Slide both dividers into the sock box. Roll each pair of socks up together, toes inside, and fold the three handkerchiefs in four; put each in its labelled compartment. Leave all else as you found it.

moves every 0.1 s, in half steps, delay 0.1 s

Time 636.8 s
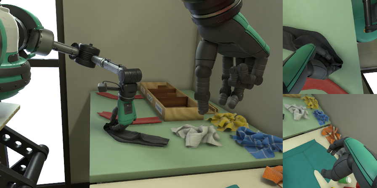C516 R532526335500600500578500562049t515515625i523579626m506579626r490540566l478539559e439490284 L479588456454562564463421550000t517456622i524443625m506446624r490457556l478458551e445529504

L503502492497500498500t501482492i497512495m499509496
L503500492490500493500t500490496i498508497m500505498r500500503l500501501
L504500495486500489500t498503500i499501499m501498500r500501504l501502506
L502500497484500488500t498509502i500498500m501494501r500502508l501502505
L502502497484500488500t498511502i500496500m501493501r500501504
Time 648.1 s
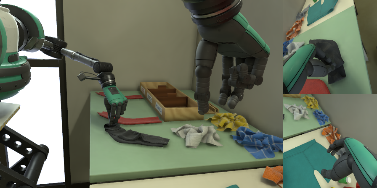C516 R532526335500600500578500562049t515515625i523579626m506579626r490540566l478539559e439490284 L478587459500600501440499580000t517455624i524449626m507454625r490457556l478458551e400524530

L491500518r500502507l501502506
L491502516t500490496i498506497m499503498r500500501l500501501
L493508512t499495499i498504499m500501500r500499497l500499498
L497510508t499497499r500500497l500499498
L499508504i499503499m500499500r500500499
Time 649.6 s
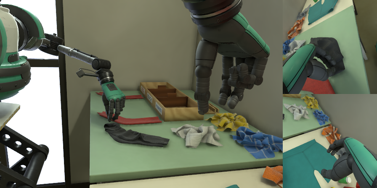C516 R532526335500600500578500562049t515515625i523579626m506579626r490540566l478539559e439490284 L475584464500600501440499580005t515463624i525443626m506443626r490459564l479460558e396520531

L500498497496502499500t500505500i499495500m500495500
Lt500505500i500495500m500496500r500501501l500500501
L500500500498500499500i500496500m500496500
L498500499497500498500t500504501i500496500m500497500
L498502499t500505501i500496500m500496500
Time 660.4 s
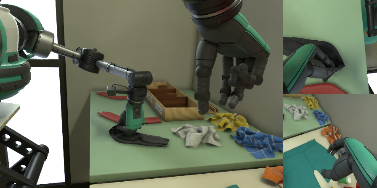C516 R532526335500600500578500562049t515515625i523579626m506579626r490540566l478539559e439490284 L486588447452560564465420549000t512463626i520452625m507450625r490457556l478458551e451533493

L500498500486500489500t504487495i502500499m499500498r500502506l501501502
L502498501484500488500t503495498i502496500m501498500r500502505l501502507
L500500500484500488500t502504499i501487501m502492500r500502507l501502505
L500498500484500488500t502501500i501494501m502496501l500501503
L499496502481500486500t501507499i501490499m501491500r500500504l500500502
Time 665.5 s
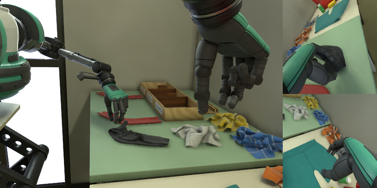C516 R532525335500600500578499562049t515515625i523579626m506579626r490540566l478539559e439490284 L480584456509599488441515579030t515476624i524430626m506431625r490460566l479461559e397524530

hold
L501506498502500501500t500502500i500499500m500498500
L502514497503500502500t500503500i500498500m500497500
L505518496505502504500t500503500i500497500m500497500
L506518495505502504500
L505518496505500504500t500503500i500497500m500497500
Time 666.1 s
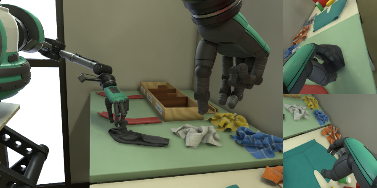C516 R532526335500600500578500562049t515515625i523579626m506579626r490540566l478539559e439490284 L481586456507599490441512580036t515478624i524428626m506428625r490460566l479461559e398526529

L504518495505500504500
L502516497
L501514498
L500514500
L499512502
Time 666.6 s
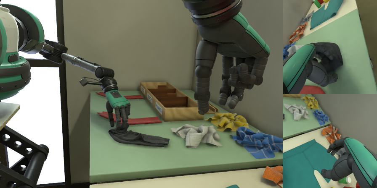C516 R532526335500600500578500562049t515515625i523579626m506579626r490540566l478539559e439490284 L482590455505600492441509580040t515481624i524425626m506425625r490460566l479461559e401529528

L500508500
hold
hold
Li499499500
hold
hold
hold
L499502502m501499501
hold
hold
hold
Li501500500m500499501
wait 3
Lt501498500i500501500m500501500
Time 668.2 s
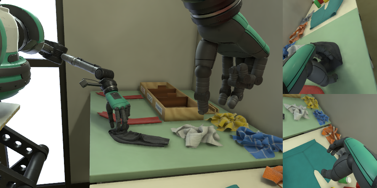C516 R532526335500600500578499562049t515515625i523579626m506579626r490540566l478539559e439490284 L482591455506600492441510580041t515481624i524425625m507425625r490460566l479461559e401530528

L500504497502500501500t501493499i499503499m500504499r500500498l500500499
L501502496t500499500i500501500m500501500r500501500l500500501
L501502496t500492499i499504500m500504499r500500499l500500499
L502502497t500500501i500501501m500501501r500500501l500500501
L504502495t500498500i500504500m500503500
Lt500495499m500503500r500500499l501500500
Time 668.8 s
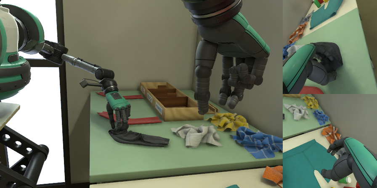C516 R532526335500600500578499562049t515515625i523579626m506579626r490540566l478539559e439490284 L482591454505600493441509580031t515474624i523428625m507429624r490460566l479461559e402530528

L502502497t500499500m500501501r500499500l500501500
L502502497t500497500i500504500m500503501r500500501
L504502495t500499501m500503501r500500501
Lt500497500i500504500m500504500
L502502497i500501500m500501500l500499500
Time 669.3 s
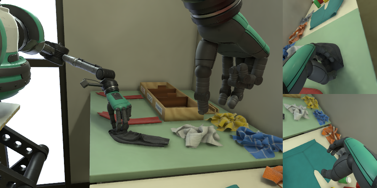C516 R532526335500600500578499562049t515515625i523579626m506579626r490540566l478539559e439490284 L483591453505600493441509581023t515472624i524434625m506434625r490460566l478462560e403531527

L502502497t501487496i499506498m500505498r500500498l501499498
L504504495t502478492i499511497m499510496r500500497
L502502494t502476491i498512497m499511496r500500497l501500497
Li499509497r500500497
L502500497i499508497m500507498r500500497l501500498
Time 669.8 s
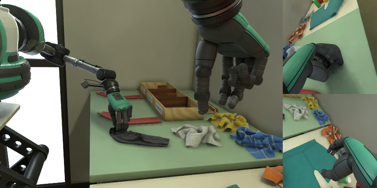C516 R532526335500600500578500562049t515515625i523579626m506579626r490540566l478539559e439490284 L484591452505600493441509580000t516457620i523442624m506442622r490460564l479461557e404532527

L502502497t502485494i499509497m500508498r500500497l501500498
L504502495i499510497r500500497l500500498
L504502495t502484493m500509497r500500497l500500498
Lt502483492i498511496m500509496l500500498
Lt501482492i498511496r500499498l500499498
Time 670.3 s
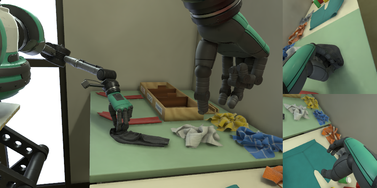C516 R532525335500600500578499562049t515515625i523579626m506579626r490540566l478539559e439490284 L484591451505600493441509580000t517457621i524443624m506444623r490460560l479461554e405533526

Lm499509496r500499498
Ll500499499
Lt501481492i498512496r499499499l500499499
Lm500509496
Lm500510496r500499499l500499499
Lt502480491r500499499
Li497512495m499511495r500498499
Lt501479490i497513495
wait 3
L500502497502500501500
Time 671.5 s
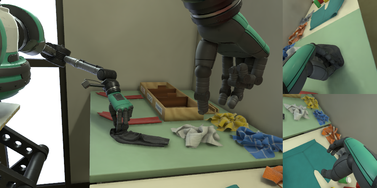C516 R532526335500600500578499562049t515515625i523579626m506579626r490540566l478539559e439490284 L485591451505600493441509580000t517458622i524444625m507445624r490457556l478458551e405533526

L501498496506500505500
L502492494511500508500t501478490
L502488494514500511500
L504486495514500511500
L504486495514500511500m498511495
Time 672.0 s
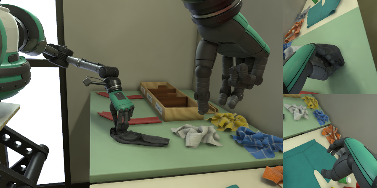C516 R532526335500600500578500562049t515515625i523579626m506579626r490540566l478539559e439490284 L485590450499600500441499581000t517457622i524444625m507445624r490457556l478458551e408533525

L505486494516500512500
L507486490522500514500
L511488486527500517500
L513488482529500521500i497513495
L513488482531500523500
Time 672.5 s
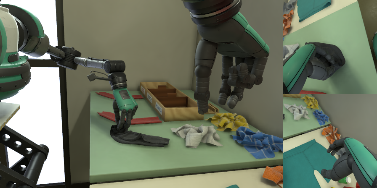C516 R532525335500600500578500562049t515515625i523579626m506579626r490540566l478539559e439490284 L486587449487598518442478579000t517458623i524444625m505446624r490457556l478458551e419535520

L513488485532500521500
L512490484532500521500m500511494
L512494484527498520500t502477489
L513498482526496519500
L513502485524496518500
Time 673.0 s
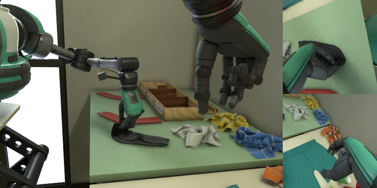C516 R532526335500600500578500562049t515515625i523579626m506579626r490540566l478539559e439490284 L489584446469586541448449569000t517458623i524444625m505447624r490457556l478458551e438535508

L515504483524496518500
L513506485524496518500i496513495
L513504485523496517500
L507502490514496511500
L502500497508498503500
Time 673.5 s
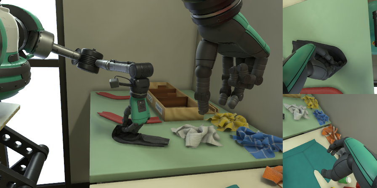C516 R532526335500600500578500562049t515515625i523579626m506579626r490540566l478539559e439490284 L492585443455570555456429555000t516458623i523444625m504447624r490457556l478458551e450534495

hold
L499498502
hold
L505500496502498501500
L512506491505494506500
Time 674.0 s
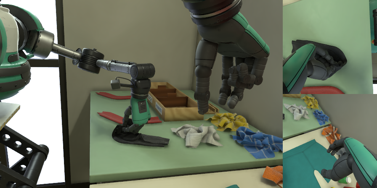C516 R532526335500600500578500562049t515515625i523579626m506579626r490540566l478539559e439490284 L492585442454569556456428553000t516458623i523444625m504447624r490457556l478458551e451534493

L517508487508492509500
L518508486510492510500
L517506487507492508500
L512506491m501510495
L508506493500496500500
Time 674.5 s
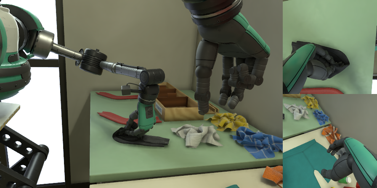C516 R532526334500600500578500562049t515515625i523579626m506579626r490540566l478539559e439490284 L495586439446562557458422545000t516458623i523444625m505447624r490457556l478458551e455533485

L506506495
L506506495498498496500t501479491i498512495m499509495r500500501l500500501
L505504496495498494500t500490496i499507497m499504498r500501502l500500503
L505502496490498490500t499503501i501499500m500496501r500501505l501502506
L505500496488498489500t499508501i501497500m501494501r500502505l501502507
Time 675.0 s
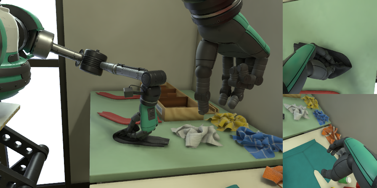C516 R532526334500600500578500562049t515515625i523579626m506579626r490540566l478539559e439490284 L497588438446565554455424546000t516458623i523444625m505446624r490457558l478458553e455534483

L505500496487498488500t498510502i501495500m501493501
L502500497487498488500t499508501m501495501r500500502l500501503
L501500498486498485500i500497500m500497500r500500502
L500498500481498481500r500500502e477502541
L499496502478498479500t500501500i500498500m500498500r500500502
